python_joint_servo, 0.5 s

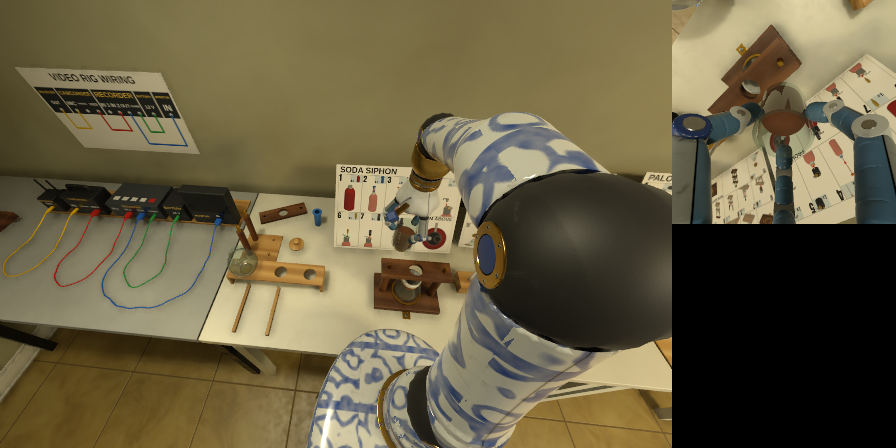R joints -70 6 -70 114 6 63 -22, 418 22 1116, 1 1 -100, 95 32 2, 49, tips 0 -33 146, 28 16 146, -29 17 146. Torso joints 582. Base. Camera 16 159 1602, 63 6 -77, 10 -100 0
arm.servo_j([-1.219, 0.097, -1.222, 1.992, 0.112, 1.106, -0.377])
arm.gripper.move(0.049)
arm.move_thumb(0.000, -0.033, 0.146)
arm.move_index(0.028, 0.016, 0.146)
arm.move_middle(-0.029, 0.017, 0.146)
torso.move(0.582)
base.move(0.000, 0.000, 0.000)

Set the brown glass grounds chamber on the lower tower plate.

arm.servo_j([-1.121, 0.065, -1.276, 2.087, 0.073, 1.028, -0.625])
arm.gripper.move(0.034)
arm.move_thumb(0.000, -0.016, 0.140)
arm.move_index(0.007, 0.003, 0.136)
arm.move_middle(-0.007, 0.004, 0.137)
